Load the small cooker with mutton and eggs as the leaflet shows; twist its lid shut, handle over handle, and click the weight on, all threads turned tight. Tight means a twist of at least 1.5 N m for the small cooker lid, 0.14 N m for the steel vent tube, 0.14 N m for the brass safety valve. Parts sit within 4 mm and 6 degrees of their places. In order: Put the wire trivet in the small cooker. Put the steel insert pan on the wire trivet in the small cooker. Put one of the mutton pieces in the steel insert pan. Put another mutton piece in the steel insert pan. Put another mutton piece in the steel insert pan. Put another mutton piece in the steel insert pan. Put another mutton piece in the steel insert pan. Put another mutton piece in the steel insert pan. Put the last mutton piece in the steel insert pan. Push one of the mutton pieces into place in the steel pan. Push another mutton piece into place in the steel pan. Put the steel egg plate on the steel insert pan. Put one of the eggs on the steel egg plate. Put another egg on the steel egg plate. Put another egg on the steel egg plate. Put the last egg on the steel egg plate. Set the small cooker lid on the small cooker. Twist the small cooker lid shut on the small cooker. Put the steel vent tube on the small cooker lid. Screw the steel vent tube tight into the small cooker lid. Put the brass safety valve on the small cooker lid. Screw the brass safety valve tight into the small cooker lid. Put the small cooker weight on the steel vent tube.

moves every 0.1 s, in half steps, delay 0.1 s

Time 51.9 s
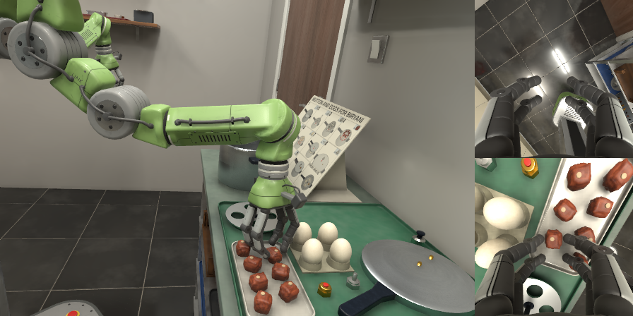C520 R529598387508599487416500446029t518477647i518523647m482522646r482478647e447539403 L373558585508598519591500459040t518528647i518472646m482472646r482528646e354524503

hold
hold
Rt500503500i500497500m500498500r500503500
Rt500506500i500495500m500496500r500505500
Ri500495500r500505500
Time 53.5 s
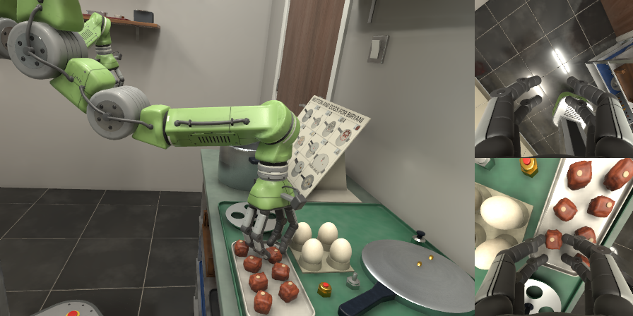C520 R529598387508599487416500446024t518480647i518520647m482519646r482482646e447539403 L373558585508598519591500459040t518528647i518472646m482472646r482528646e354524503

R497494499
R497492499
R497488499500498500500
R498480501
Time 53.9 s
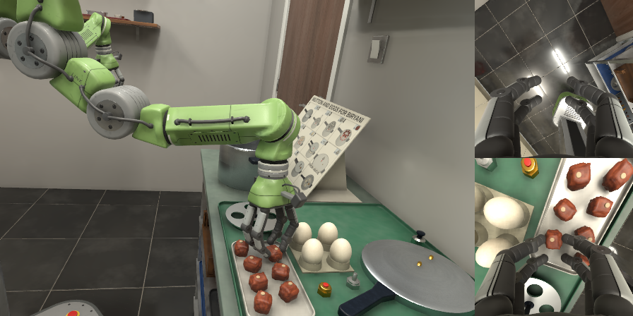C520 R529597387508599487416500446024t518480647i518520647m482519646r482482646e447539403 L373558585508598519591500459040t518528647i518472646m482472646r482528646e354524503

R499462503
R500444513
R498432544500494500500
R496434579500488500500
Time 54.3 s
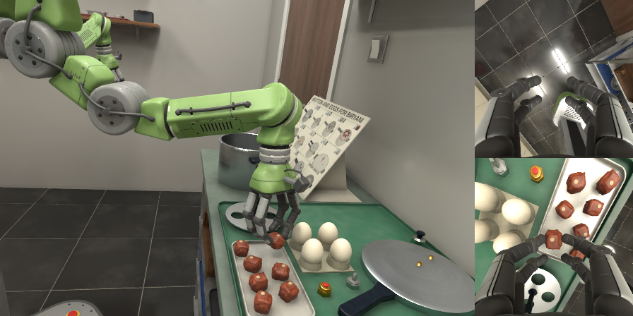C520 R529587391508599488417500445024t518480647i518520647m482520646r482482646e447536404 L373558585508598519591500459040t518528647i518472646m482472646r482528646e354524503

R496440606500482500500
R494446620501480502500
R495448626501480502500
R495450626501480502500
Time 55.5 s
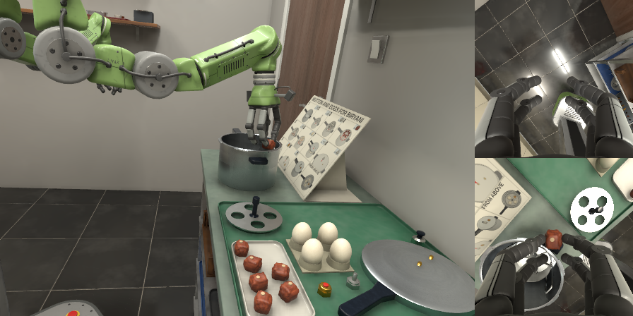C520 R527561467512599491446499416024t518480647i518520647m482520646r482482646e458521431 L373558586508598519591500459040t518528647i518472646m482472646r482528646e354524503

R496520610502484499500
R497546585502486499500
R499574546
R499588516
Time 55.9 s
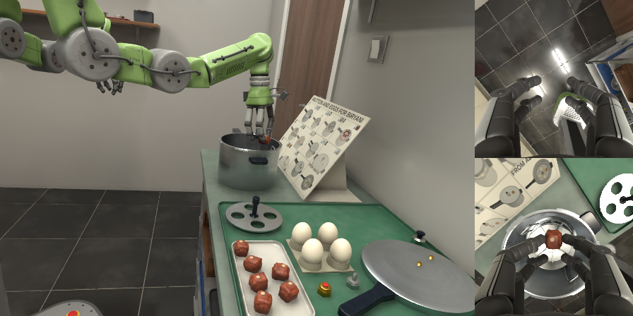C520 R526569486513599492454498411024t518480647i518520647m482519646r482482646e461521441 L372558586508598519591500459040t518528647i518472646m482472646r482528646e354524502

R499582498
R500562496
R501534493
R500512496
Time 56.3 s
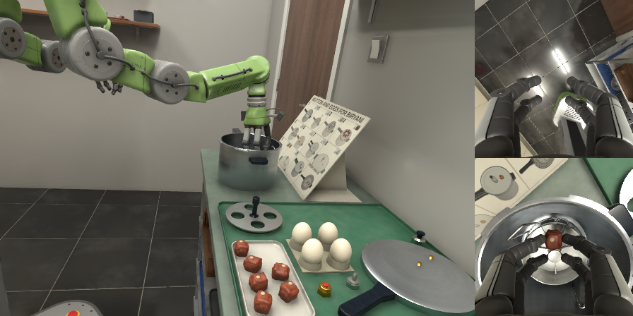C520 R526582486513599492454499411024t518480647i518520647m482520646r482482646e460527440 L372558585508598519591500459040t518528647i518472646m482472646r482528646e354524502

R501500497502500499500
hold
hold
R497508499
R497520499
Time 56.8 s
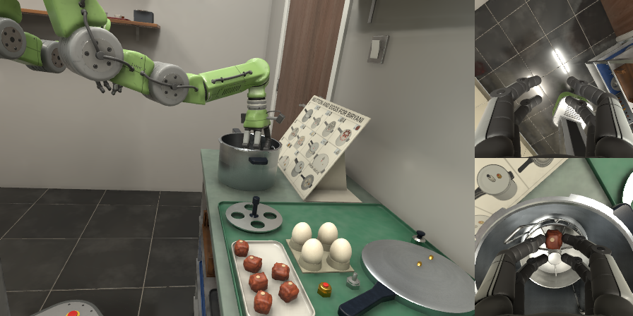C520 R527583486513599493454500411024t518480647i518520647m482520646r482482646e460528440 L372558586508598519591500459040t518528647i518472646m482472646r482528646e354524503

R497530499
R499534498
R499532498
R498526496
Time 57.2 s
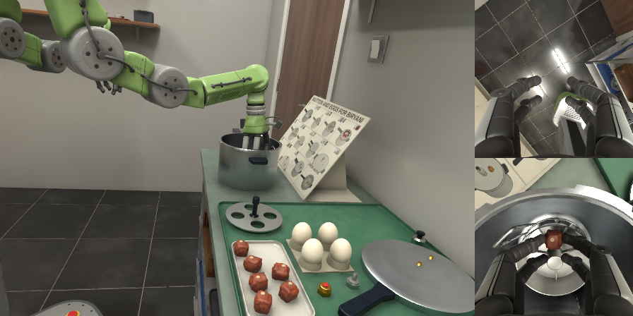C520 R526589486513599493454500411024t518480647i518520647m482520646r482482646e460530440 L372558586508598519591500459040t518528647i518472646m482472646r482528646e354524502

R498518496
R497512499
Rt500501500i500499500
R497500499t500499500i500501500m500501500r500499500
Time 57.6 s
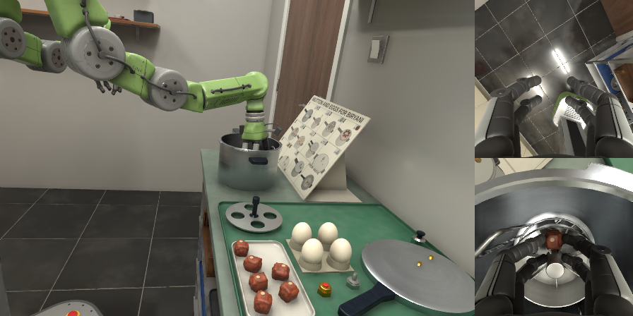C520 R526593486513599493454500411024t518480647i518520647m482520646r482482646e460531440 L372558586508598519591500459040t518528647i518472646m482472646r482528646e354524502

hold
Ri500501500r500499500
hold
hold
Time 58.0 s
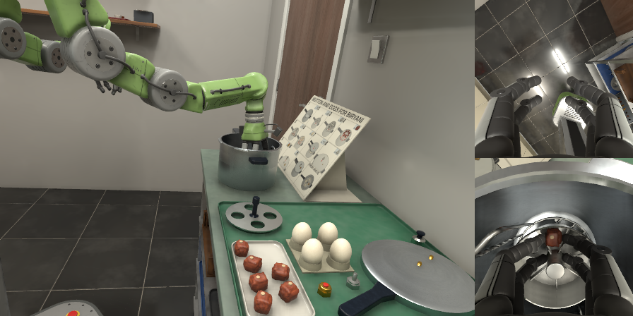C520 R526593486513599493454500411026t518479647i518521647m482521647r482481646e459531440 L372558586508598519591500459040t518528647i518472646m482472646r482528646e354524502

R499472498
R499444498
R499418498
R498410496t500498500i500502500m500501500r500499500
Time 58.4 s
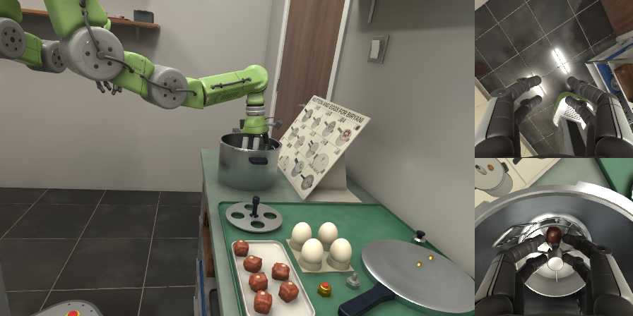C520 R526584486513599493454500411026t518479647i518521647m482521647r482481646e459528440 L373558586508598519591500459040t518528647i518472646m482472646r482528646e354524502

R499402489r500498500
R498410474501504502500r500497501
R494436436501514502500
R492466396499526503500
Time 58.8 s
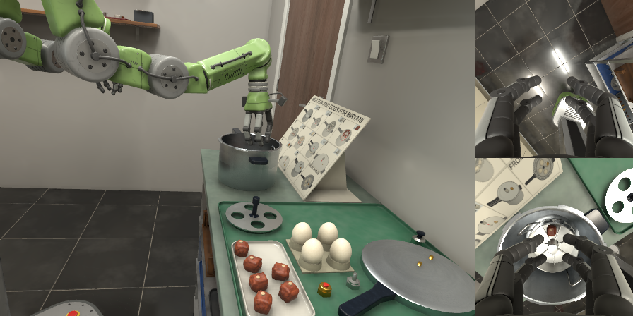C520 R526566481513599494451501413030t518477647i518523647m482522647r482478646e459523437 L372558586508598519591500459040t518528647i518472646m482472646r482528646e354524503

R489492373500534504500
R490504366500536504500
R489514364500536504500
R489522364499536503500
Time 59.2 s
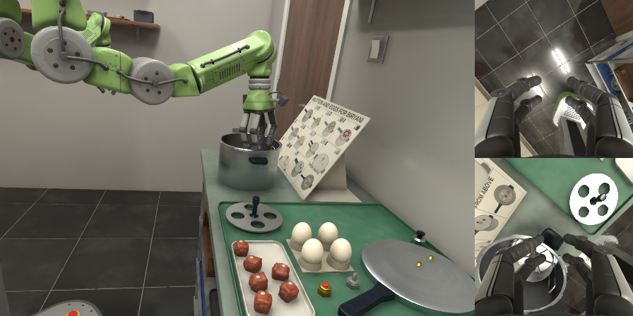C520 R523566455509599492432501427030t518477647i518523647m482522647r482478647e453526424 L372558585508598519591500459040t518528647i518472646m482472646r482528646e354524503

R489534369501536502500
R488542371501536502500
R488546371499534503500
R488546371499534503500
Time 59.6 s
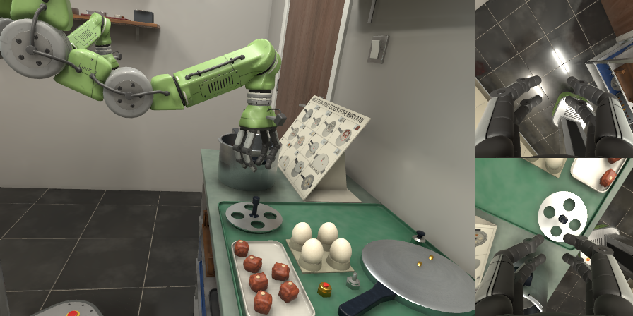C520 R521573429506599492416501445030t518477647i518523647m482522647r482478647e446532414 L372558585508598519591500459040t518528647i518472646m482472646r482528646e354524503

R488548371501534502500
R488548376501534502500
R490544384501532502500
R490538397501528502500
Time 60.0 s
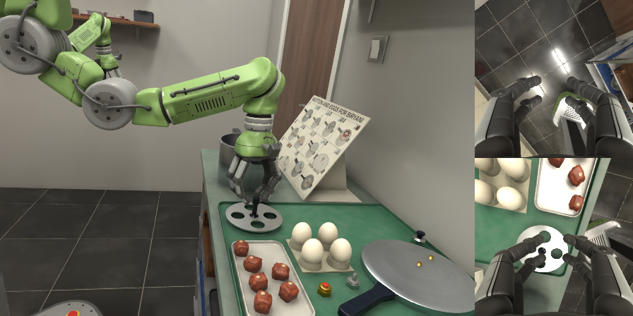C520 R519583404503600492406500467030t518477647i518523647m482522647r482478647e442537407 L372558585508598519591500459040t518528647i518472646m482472646r482528646e354524503

R492528419500522500500
R493520443500516500500
R497510468
hold
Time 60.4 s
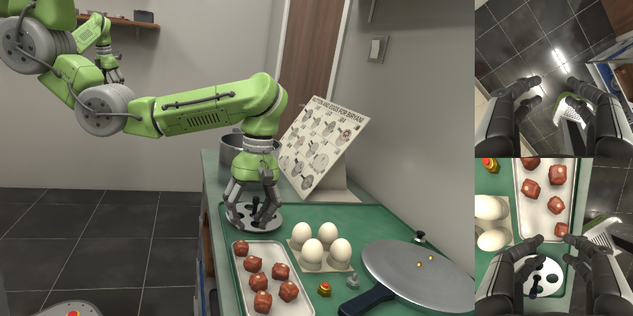C520 R517588392501600493402500478030t518477647i518523647m482522647r482478647e441539404 L373558585508598519591500459040t518528647i518472646m482472646r482528646e354524503

hold
hold
hold
R489514497499508498500
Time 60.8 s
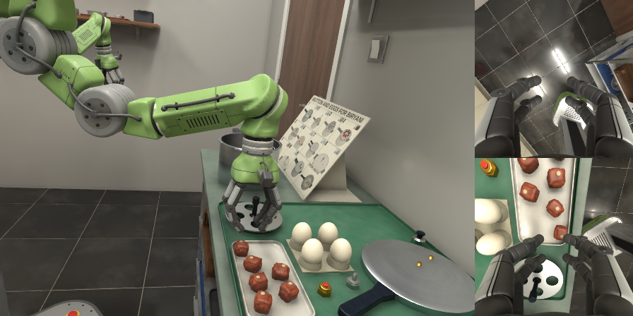C520 R518588392501600493402500478030t518477647i518523647m482522647r482478647e441539404 L373558585508598519591500459040t518528647i518472646m482472646r482528646e354524503

R482530496499514498500
R482538496500512500500
R489534497500506500500
R495526498
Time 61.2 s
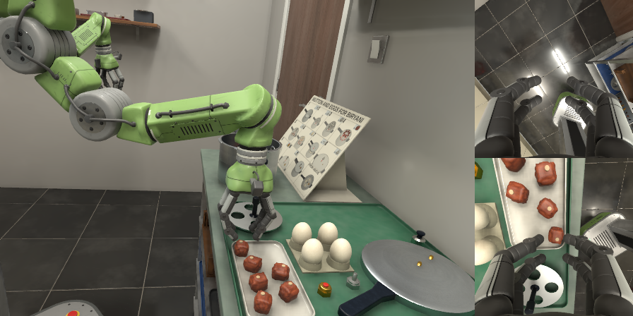C520 R515594391501600492401500485030t518477647i518523647m482522647r482478647e438542405 L372558585508598519591500459040t518528647i518472646m482472646r482528646e354524503

R497516499
R499510498
R499508498
R497508499
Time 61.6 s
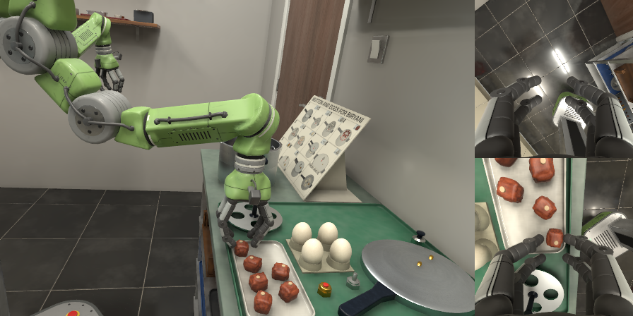C520 R515597391501600492401500485030t518477647i518523647m482522647r482478647e438543405 L373558585508598519591500459040t518528647i518472646m482472646r482528646e354524503

R497506499
hold
R499502498
Rt500503500i500497500m500497500r500503500
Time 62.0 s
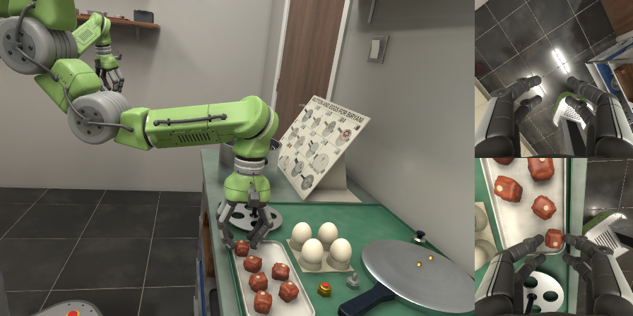C520 R515598391501600492401500485030t518477647i518523647m482522647r482478647e438543405 L372558585508598519591500459040t518528647i518472646m482472646r482528646e354524503

Rt500506500i500495500m500495500r500505500
Ri500495500
Rt500502499i500498499m500499499r500502499
Ri500498499m500499499
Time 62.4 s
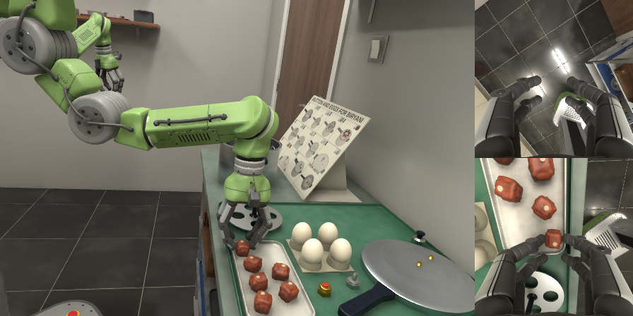C520 R515598391501600492401500485024t518481647i518521647m482520647r482482646e438543405 L372558585508598519591500459040t518528647i518472646m482472646r482528646e354524503

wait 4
R499498498
R499496498
R499496498
R499494498
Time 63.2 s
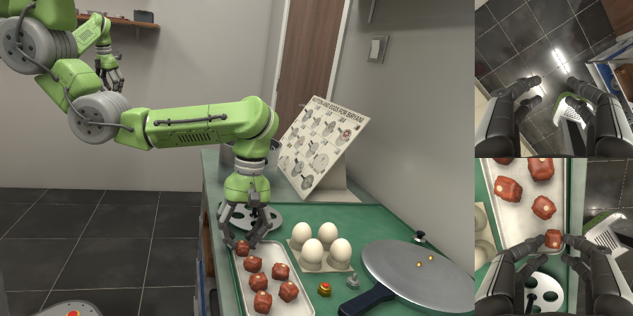C520 R515598391501600492401500485025t518480646i518521647m482519646r482482646e438543405 L373558585508598519591500459040t518528647i518472646m482472646r482528646e354524503

R499492498
R499488498
R498480501
R497462504
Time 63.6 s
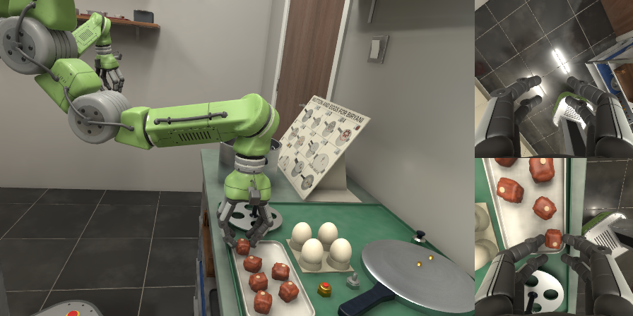C520 R515596391501600492401500485025t518480646i518521647m482519646r482482646e438542405 L373558585508598519591500459040t518528647i518472646m482472646r482528646e354524503

R499446512500502500500
R499436541498510501500
R499434572498520501500
R499440599498528501500
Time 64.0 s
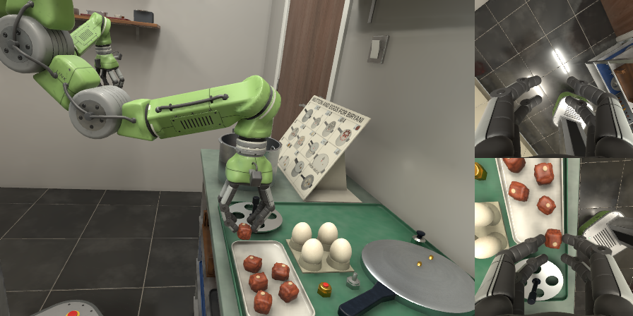C520 R515585397501600491401500490025t518480646i518521647m482519646r482482646e439538406 L373558585508598519591500459040t518528647i518472646m482472646r482528646e354524503

R500446613498532501500t500501500
R499450620498532501500
R499450620498532501500
R499450620498532501500
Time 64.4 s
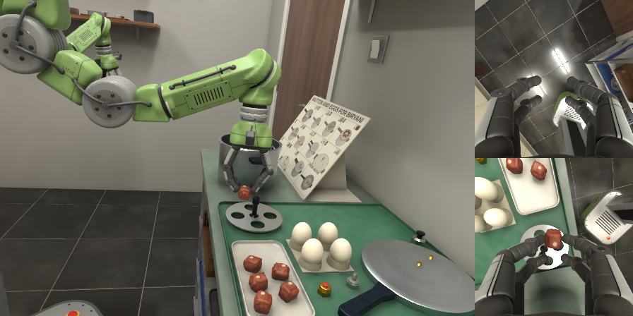C520 R515574420499599489401500512025t518480647i518521647m482519646r482482646e444533412 L373558586508598519591500459040t518528647i518472646m482472646r482528646e354524503

R499450620500532500500t500502499
R499454620500532500500
R500460622501532502500
R499468624499532503500i500497499
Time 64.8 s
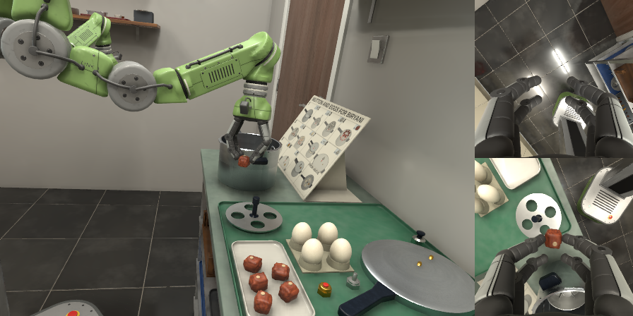C520 R515565444496599488406501534025t518480646i518521647m482519646r482482646e451523422 L373558585508598519591500459040t518528647i518472646m482472646r482528646e354524503

R500478626498532501500
R499486629500532500500
R499498624500530500500
R500524601501526502500
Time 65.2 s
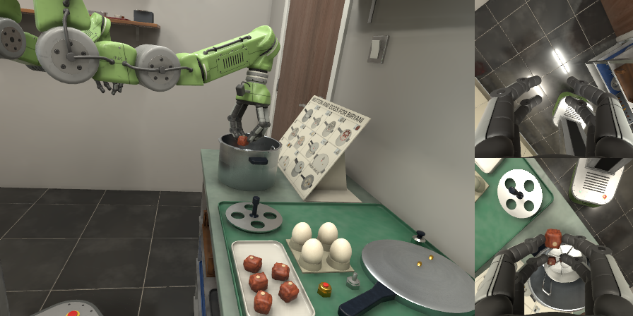C520 R515561471493599487416501554025t518480646i518520646m482519646r482482646e460517436 L373558586508598519591500459040t518528647i518472646m482472646r482528646e354524503

R499552572503518501500
R500576536502510499500
R500586509
R499576494
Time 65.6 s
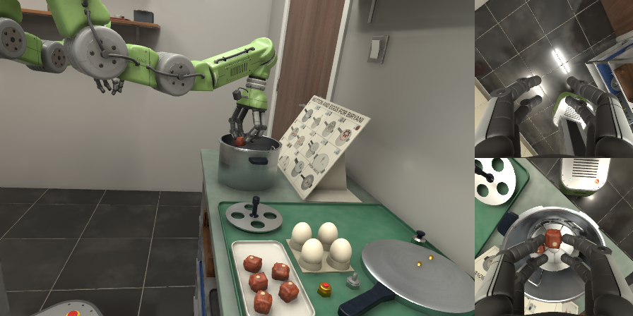C520 R515572484490599487423501563025t518480646i518520646m482519646r482482646e463526443 L373558586508598519591500459040t518528647i518472646m482472646r482528646e354524502

R499558494
R500532496
R498512496502500499500
hold
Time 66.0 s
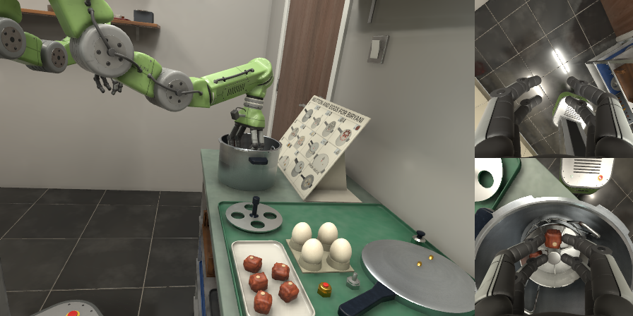C520 R515583484491599488423500563025t518480646i518520646m482519646r482482646e462531442 L372558585508598519591500459040t518528647i518472646m482472646r482528646e354524502

R498498496
hold
hold
R501500497
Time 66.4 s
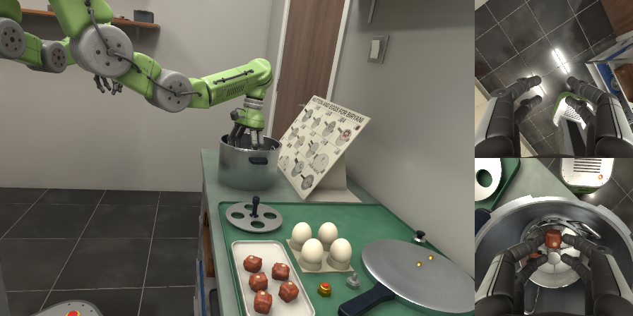C520 R515582484491599488423500563025t518480646i518520646m482519646r482482646e462531441 L372558586508598519591500459040t518528647i518472646m482472646r482528646e354524502

R504504498
R502510499
R499518498
R499526498
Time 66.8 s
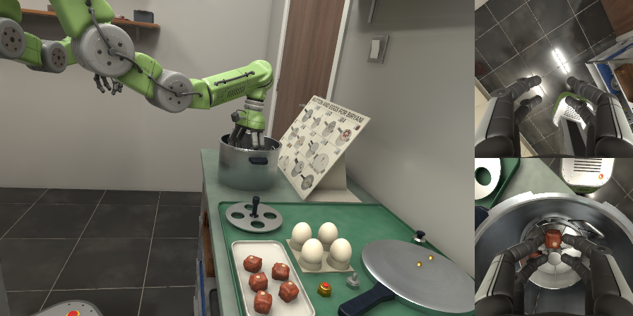C520 R515585484491599488423500563025t518480646i518520646m482519646r482482646e462532442 L372558586508598519591500459040t518528647i518472646m482472646r482528646e354524502

R499532498
R499532498
R499528498
R499518498
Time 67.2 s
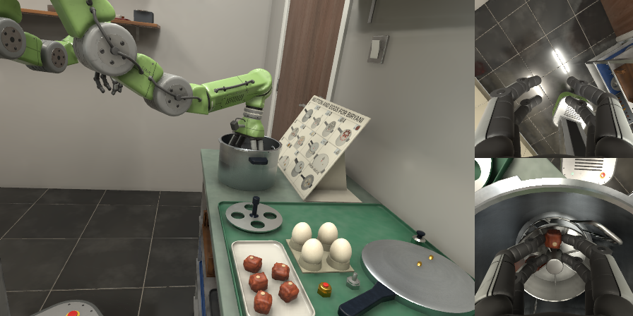C520 R515591484491599488423500563025t518480646i518520646m482520646r482481646e462534441 L372558585508598519591500459040t518528647i518472646m482472646r482528646e354524502

R499510498t500501500i500498500r500501500
R501504497i500499500
Rt500499500i500501500m500501500r500499500
Rt500500499m500500499
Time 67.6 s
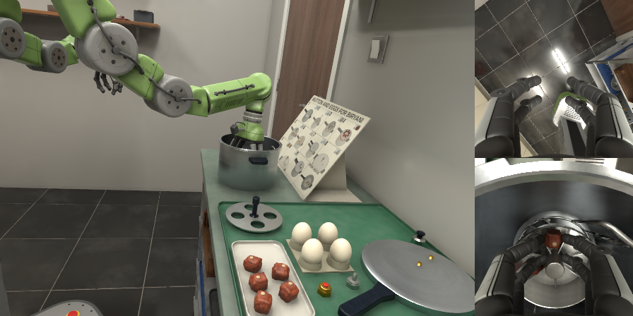C520 R516593484491599488423500563025t518480647i518521647m482520646r482481646e462534441 L372558586508598519591500459040t518528647i518472646m482472646r482528646e354524502

Rm500499500
Rm500499500
hold
R499494498t500500501r500501500
R499472498
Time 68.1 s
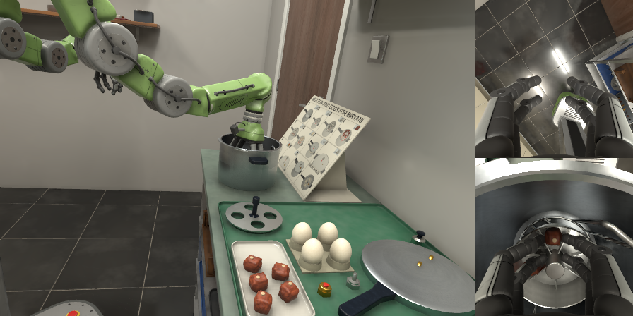C520 R516593484491599488423500563025t518480646i518521646m482521646r482480646e462534441 L372558586508598519591500459040t518528647i518472646m482472646r482528646e354524502

R499444498
R499418498
R498406496t500499500i500501500m500500499r500499500
R498402487500498500500t500498500m500501500r500497500
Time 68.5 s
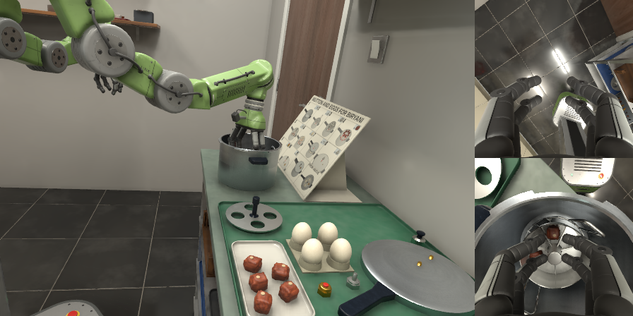C520 R516578484491599489423500563026t518480647i518521646m482520646r482481646e463530442 L372558586508598519591500459040t518528647i518472646m482472646r482528646e354524502

R499410471501492502500i500501500m500502501r500497501
R499438437501474502500i500501500m500502501
R500468403500456500500
R499492379500444500500r500499500
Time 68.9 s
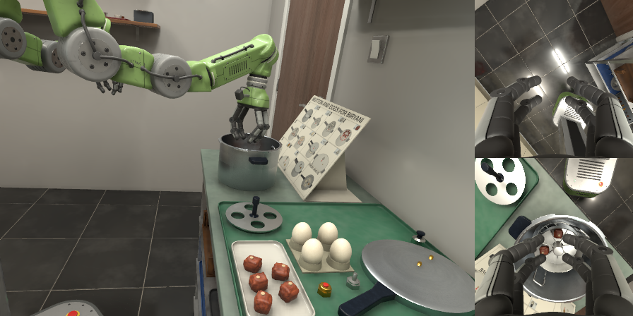C520 R516565473493599489413500550029t518478647i518522646m482522646r482478647e460522435 L372558586508598519591500459040t518528647i518472646m482472646r482528646e354524503

R500502369500442500500
R499514368500440500500
R500520369500440500500
R501528371500440500500
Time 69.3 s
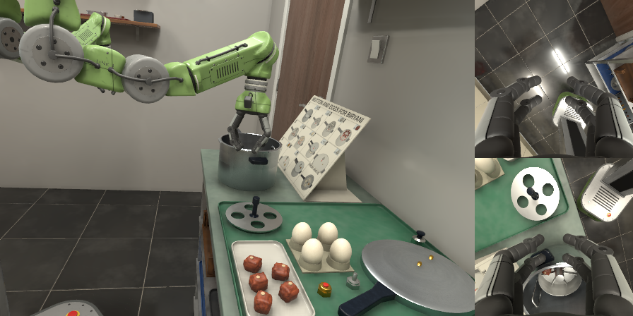C520 R516567447499599489401500511029t518478647i518522646m482522646r482478647e450525421 L372558585508598519591500459040t518528647i518472646m482472646r482528646e354524503

R501534371500440500500
R499538372500440500500
R499538372500442500500
R499538372501442502500
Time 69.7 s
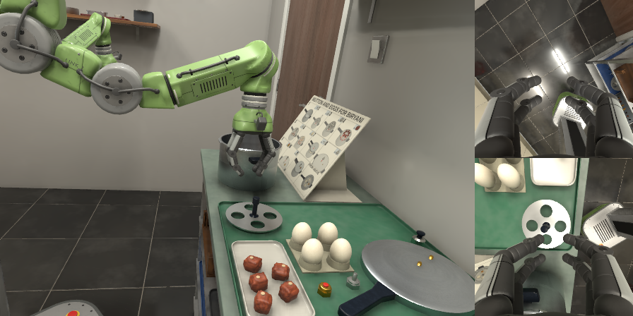C520 R516574422503599490405500469029t518478647i518522646m482522646r482478647e441530411 L373558585508598519591500459040t518528647i518472646m482472646r482528646e354524503

R500538374501442502500
R500536374500440500500
R499536377500442500500
R499534384500446500500
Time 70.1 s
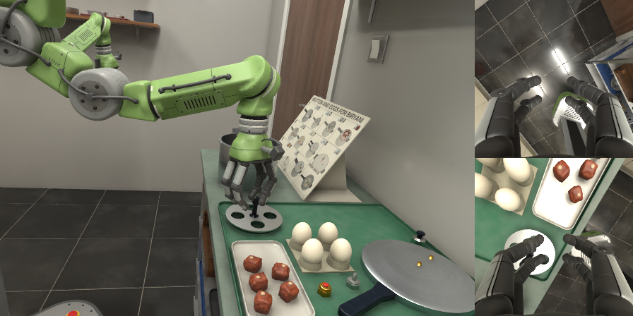C520 R517582396506600494425500434029t518478647i518522646m482522646r482478647e437532405 L373558585508598519591500459040t518528647i518472646m482472646r482528646e354524503

R500532394500450500500
R500526417500460500500
R500516439498472501500
R500506469498486501500
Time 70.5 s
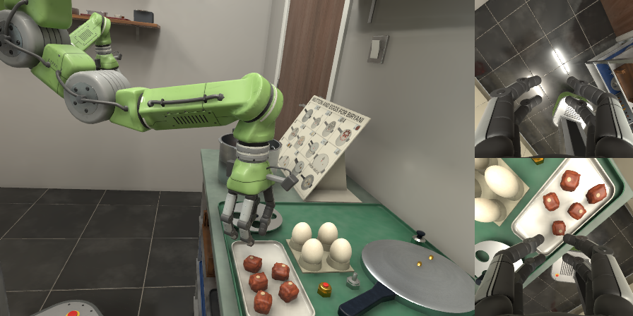C520 R517587379506600496447500415029t518478647i518522646m482522646r482478647e439532402 L373558585508598519591500459040t518528647i518472646m482472646r482528646e354524503

R499502489
Re494460501
R497500499499500498500
R497498499
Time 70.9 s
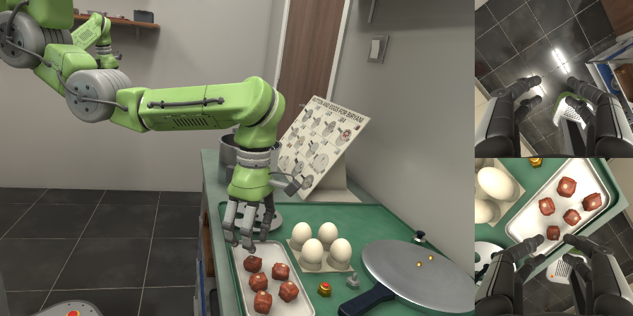C520 R517588377507600496449500414029t518478647i518522646m482522646r482478647e439531401 L373558585508598519591500459040t518528647i518472646m482472646r482528646e354524503

hold
hold
hold
R498500501
hold
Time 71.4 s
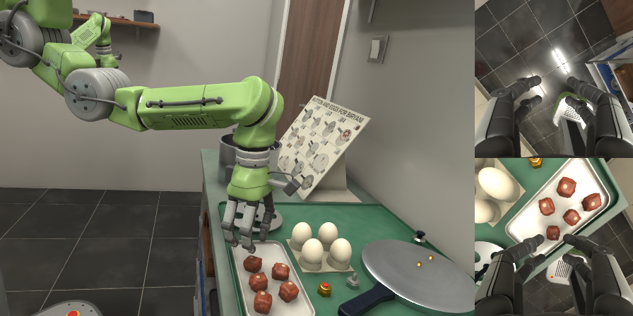C520 R517588377507600496449500414029t518478647i518522646m482522646r482478647e439531401 L373558585508598519591500459040t518528647i518472646m482472646r482528646e354524503

hold
Re503468501
Re503468501
Re503472501
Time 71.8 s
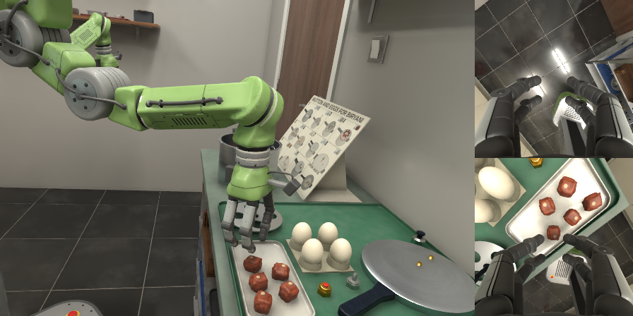C520 R517588378507600496449500414029t518478647i518522646m482522646r482478647e438530401 L373558585508598519591500459040t518528647i518472646m482472646r482528646e354524503

Re503476501
Re503476501
R499508498
R499524498
R497536499500498500500
R497536499
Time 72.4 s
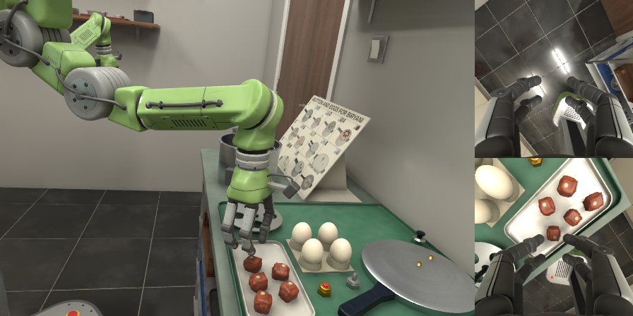C520 R517591377507600496449500414029t518478647i518522646m482522646r482478647e439531401 L373558585508598519591500459040t518528647i518472646m482472646r482528646e354524503

R498530501
R499520498
R497512499
R499508498
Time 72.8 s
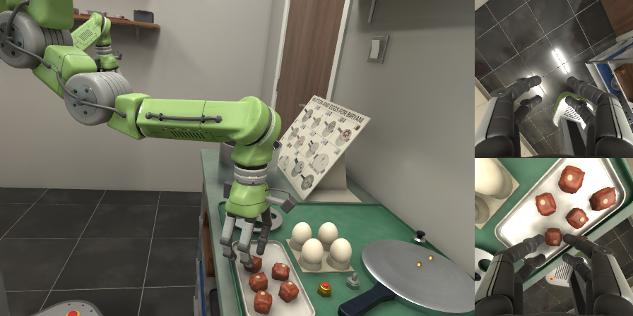C520 R517597377507600496450500414029t518478647i518522646m482522646r482478647e438533402 L373558585508598519591500459040t518528647i518472646m482472646r482528646e354524503

R497508499
R497506499
R499504498
hold
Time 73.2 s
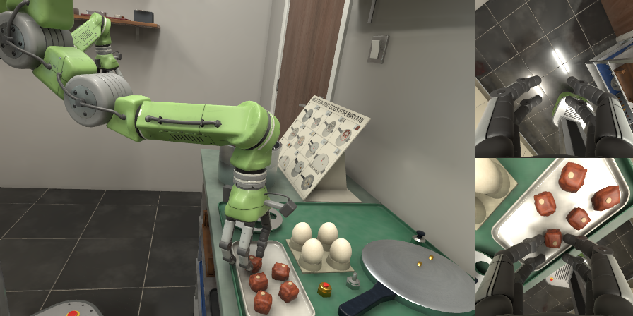C520 R517598378507600496450500414029t518478647i518522646m482522646r482478647e438533402 L373558585508598519591500459040t518528647i518472646m482472646r482528646e354524503

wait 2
Rt500505500i500495500m500496500r500505500
hold
Rt500505500i500495500m500495500r500505500
Rt500502499i500498499m500499499r500501499
